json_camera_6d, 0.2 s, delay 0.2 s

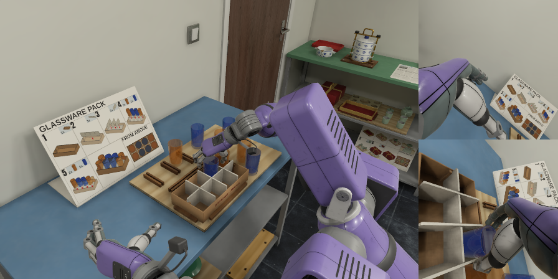R 6 81 1130, -10 56 82, -98 10 -19, 70, tips 15 4 124, 23 89 125, 6 89 126, -10 40 64. L -164 173 621, -8 -26 96, 100 3 9, 96, tips 15 12 123, 21 -106 124, 4 -106 125, -13 -107 122. Base. Camera 815, 3 -83 -56
{"right": {"position": [0.006, 0.081, 1.130], "rotation": [0.185, 0.823, -0.537, -0.977, 0.097, -0.188], "gripper": 0.070, "thumb": [0.015, 0.004, 0.124], "index": [0.023, 0.089, 0.125], "middle": [0.006, 0.089, 0.126], "ring": [-0.010, 0.040, 0.064]}, "left": {"position": [-0.164, 0.173, 0.621], "rotation": [0.053, -0.964, -0.259, 0.995, 0.029, 0.094], "gripper": 0.096, "thumb": [0.015, 0.012, 0.123], "index": [0.021, -0.106, 0.124], "middle": [0.004, -0.106, 0.125], "ring": [-0.013, -0.107, 0.122]}, "base": [0.000, 0.000, 0.000]}

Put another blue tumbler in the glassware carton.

{"right": {"position": [-0.001, 0.024, 1.129], "rotation": [0.184, 0.824, -0.536, -0.977, 0.096, -0.188], "gripper": 0.069, "thumb": [0.015, 0.004, 0.124], "index": [0.023, 0.089, 0.125], "middle": [0.006, 0.089, 0.126], "ring": [-0.010, 0.040, 0.066]}, "left": {"position": [-0.164, 0.173, 0.621], "rotation": [0.053, -0.964, -0.259, 0.995, 0.030, 0.094], "gripper": 0.096, "thumb": [0.015, 0.012, 0.123], "index": [0.021, -0.106, 0.124], "middle": [0.004, -0.106, 0.125], "ring": [-0.013, -0.107, 0.122]}, "base": [0.000, 0.000, 0.000]}
